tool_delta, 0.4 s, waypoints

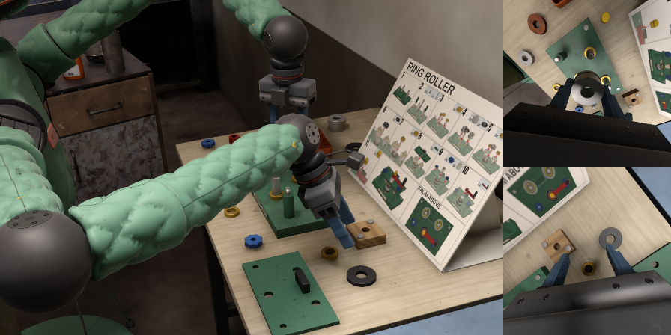R 130 631 937, 43 90 -7, -16 0 -99, 68. L 40 536 1179, -1 100 0, 87 1 -49, 51. Camera 700, -4 46 89, 100 8 0

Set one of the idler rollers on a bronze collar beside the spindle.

R512553526495511509500 L472566527499500500490
